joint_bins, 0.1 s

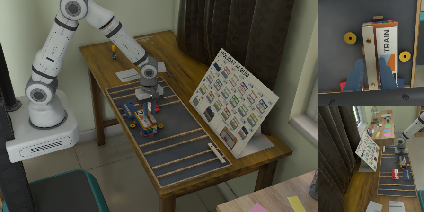R joints 23 21 120 0 39 -112, 466 -171 86, 0 0 -100, -100 1 0, 23. Torso joints 396. Camera -32 -1389 1112, 32 73 -60, 92 -40 1

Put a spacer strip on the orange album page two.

128 128 128 128 128 128 0 128
